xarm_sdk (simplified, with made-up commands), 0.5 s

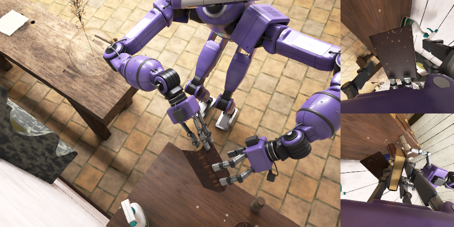R 628 232 270, 35 77 -53, -58 63 52, 25. L 653 326 246, 49 -66 -56, 78 5 62, 128. Camera 952 400 1210, -34 -31 -89, -54 84 -8
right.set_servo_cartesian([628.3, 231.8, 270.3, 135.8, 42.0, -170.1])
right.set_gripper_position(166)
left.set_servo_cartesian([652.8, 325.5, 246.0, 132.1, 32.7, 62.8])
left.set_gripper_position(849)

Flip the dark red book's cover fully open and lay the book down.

right.set_servo_cartesian([623.0, 203.7, 271.7, 151.4, 55.8, -138.6])
right.set_gripper_position(100)
left.set_servo_cartesian([649.0, 341.4, 244.3, 129.8, 37.1, 58.3])
